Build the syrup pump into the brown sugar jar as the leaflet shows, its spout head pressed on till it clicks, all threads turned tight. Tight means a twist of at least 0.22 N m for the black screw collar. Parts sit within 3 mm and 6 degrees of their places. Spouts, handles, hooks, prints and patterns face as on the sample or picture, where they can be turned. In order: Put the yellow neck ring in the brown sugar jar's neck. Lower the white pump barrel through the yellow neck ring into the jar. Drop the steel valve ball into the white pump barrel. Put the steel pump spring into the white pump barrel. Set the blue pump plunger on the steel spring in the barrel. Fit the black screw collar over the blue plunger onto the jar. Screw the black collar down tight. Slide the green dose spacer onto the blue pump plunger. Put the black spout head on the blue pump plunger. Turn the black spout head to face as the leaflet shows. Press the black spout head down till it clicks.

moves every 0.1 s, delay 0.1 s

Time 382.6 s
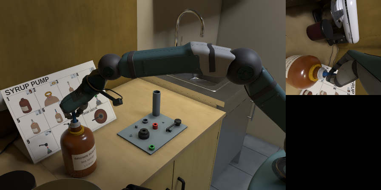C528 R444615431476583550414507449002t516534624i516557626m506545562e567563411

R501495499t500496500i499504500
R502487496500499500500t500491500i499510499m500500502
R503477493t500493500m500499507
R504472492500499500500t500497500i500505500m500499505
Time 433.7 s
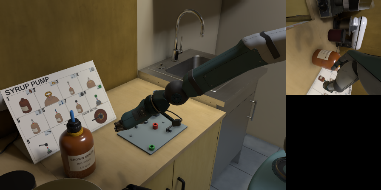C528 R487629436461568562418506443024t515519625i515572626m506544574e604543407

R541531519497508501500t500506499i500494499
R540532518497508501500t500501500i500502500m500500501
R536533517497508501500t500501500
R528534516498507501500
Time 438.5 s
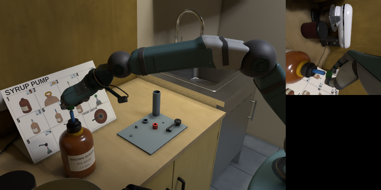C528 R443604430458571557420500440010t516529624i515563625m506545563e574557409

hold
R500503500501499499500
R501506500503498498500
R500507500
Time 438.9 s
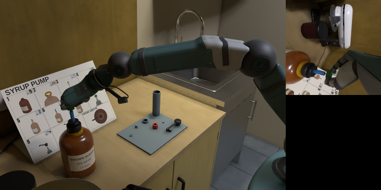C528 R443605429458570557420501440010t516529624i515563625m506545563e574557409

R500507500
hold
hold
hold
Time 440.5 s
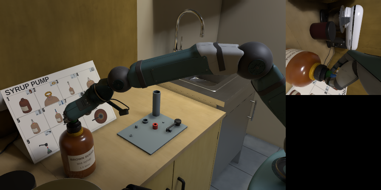C528 R444616429458570558422505438010t515529624i515563625m506545563e572558409

R500497499t500497500i500503500
R502493498t500495500i500505500
R504488496t500494500i500507500m500498503
R506481493500499500500t500497500i500505500m500499503
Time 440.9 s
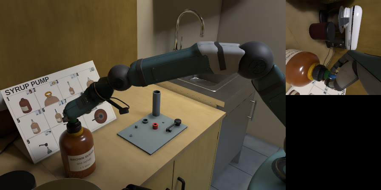C528 R444614428458570558422505438018t515524624i515568625m506544564e574557409

R507475491m500500506
R508473490500498500500m500500506
R507475491m500500506
R507483495m500500502
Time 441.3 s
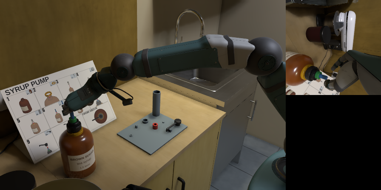C528 R447603424457570557423505436020t515522624i515571625m506544571e578554407

R507491499m500500502
R508498503m500500502
R509501506500501500500
R507502505
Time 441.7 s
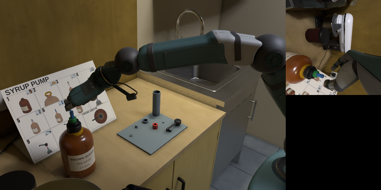C528 R451601425457570557423505436020t515522624i515571625m507544573e581552407

Rm500500501
hold
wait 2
Rt500497501i500505501m499500504
Rt500486502i502516502m499503521
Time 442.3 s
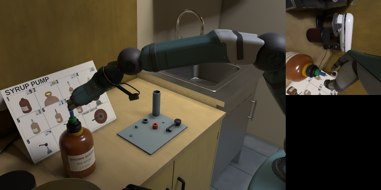C528 R451602426457570557423505437020t515522624i515571626m507543574e582552407

Rt500475501i505526501m498525542
Rt500471498i507524498m499550544
Rt500479497i507517497m501550528
Rm502536507
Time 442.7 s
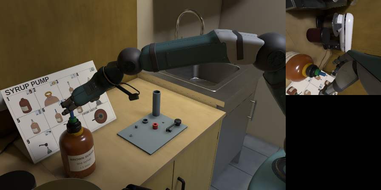C528 R451602426457570557423505437078t515495625i521598627m504578623e582552407

Rm502519500
Ri500504499m501510499
Rt500505501i500495500m500493499
R505501503500501500500t500511501i500488500m500489499
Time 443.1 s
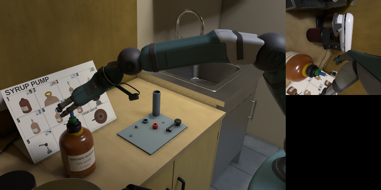C528 R451602426457570557423505437096t515489623i524603625m506603625e582552407

R511504508t500515501i500487500m500488500
R521507515499503500500t500512500i500488500m500487500
R530511521499505500500t500511500i500487500m500488500
R537515525499506499500t500512500i500487500m500488500
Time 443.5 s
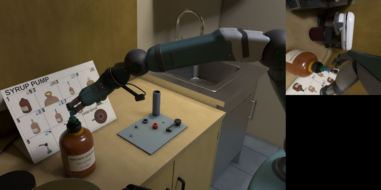C528 R458604430459570558421505439068t515504624i524587625m506587625e586550408

R540517528498507499500t500512500i500494500m500490500
R540518529498508499500i500495500m500495500
R540519530497509499500t500502500m500497500
R540520531497510498500t500498500i500499500m500499500
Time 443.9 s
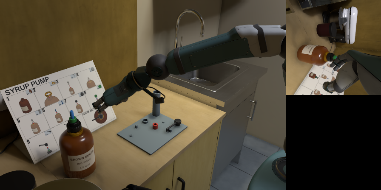C528 R477612442467572560414503449045t515517625i524576625m506577625e600544409

R539520531497510498500t500503500i500498500m500497500
R539520530496511499500t500502500i500499500m500499500
R539519530495512499500t500504500i500498500m500499500
R539519531495512499500t500501500i500500501m500501500
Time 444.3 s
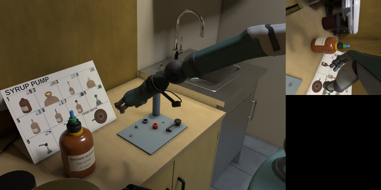C528 R494621454477577560407501463041t515518625i524575625m506575625e608542409

R539519532495513498500i500501500
R539518533494514499500
R539518534494515499500
R539518534494515499500
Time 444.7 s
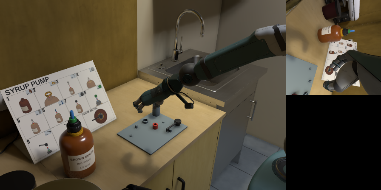C528 R509628465488581557402500480042t515519625i524576625m506575625e612541409

R539518534494516499500
R539518535494517500500i500499500
R538519535494517500500
R537521535494517500500
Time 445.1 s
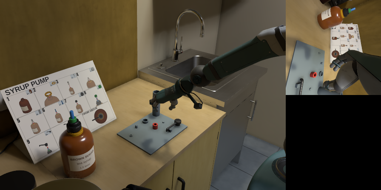C528 R525636478501586551400499503041t515519625i524575625m506575625e614541411

R535524534494516500500
R529528529495514500500
R521530524496511500500
R513525516498507500500
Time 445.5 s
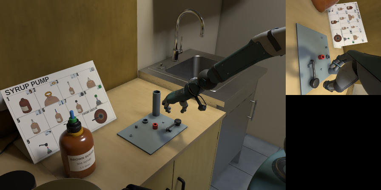C528 R540649491512591541404500526041t515519625i524575625m506575625e610543418

R506517509
R502508503
hold
hold
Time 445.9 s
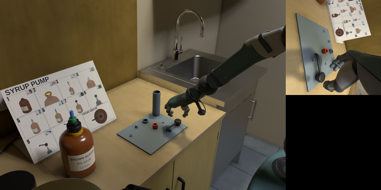C528 R541654493512591540404500529041t515519625i524575625m506575625e608544421

hold
R500507502
R500514504500501500500
R501520505
R502522505500501500500t500505500i500495500m500495500
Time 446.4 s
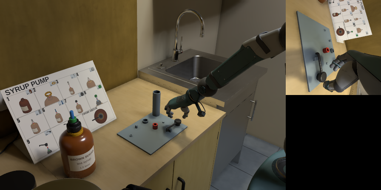C528 R541658494513591540404500530041t515519625i524575625m506575625e605545424

R502519504
R501513503t500505500i500495500m500495500
R501507502t500505500i500495500m500495500
Rt500505500i500495500m500495500
